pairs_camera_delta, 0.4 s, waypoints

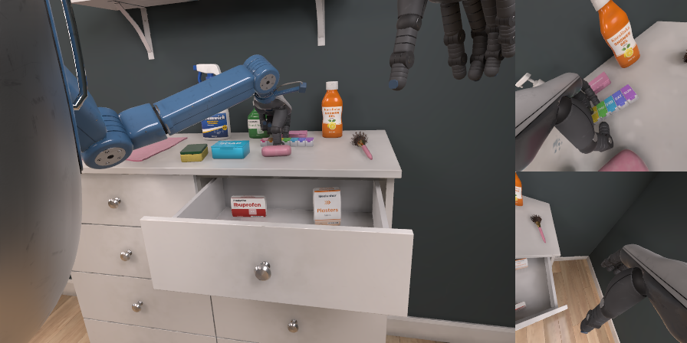R 267 -150 525, 7 95 31, 86 -22 47, 136, tips 21 -15 175, 30 148 177, 6 149 178, -18 150 173, -40 147 146. L 82 -83 1132, 9 93 37, -25 38 -89, 27, tips 23 -33 154, 23 -101 156, 9 -62 105, -14 -57 94, -30 -55 85. Camera 454, -7 -95 -32

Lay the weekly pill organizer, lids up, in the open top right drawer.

R: position x=+0 y=+0 z=+0 | L: position x=+0 y=+0 z=+1 rotation rx=+0.1 ry=+0.0 rz=+0.0 grip=-11 thumb thumb_x=+1 thumb_y=-7 thumb_z=+1 index index_x=+1 index_y=+11 index_z=+0 middle middle_x=+0 middle_y=+0 middle_z=+1 ring ring_x=-1 ring_y=+0 ring_z=+0 little little_x=+0 little_y=+0 little_z=+0
